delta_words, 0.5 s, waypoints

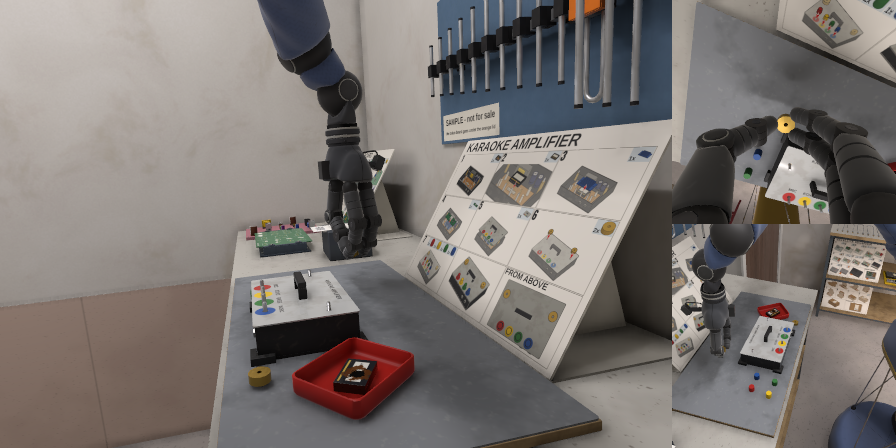R 15 156 733, 0 100 1, 49 0 -87, 14, tips 0 -20 176, 15 17 178, -15 17 178. Base. Camera 252, -1 16 99, 100 7 0

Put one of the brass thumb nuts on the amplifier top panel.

R left 46 up 15 near 38 ccw 52 close 14t500507498i500494498m500494498 B500500500
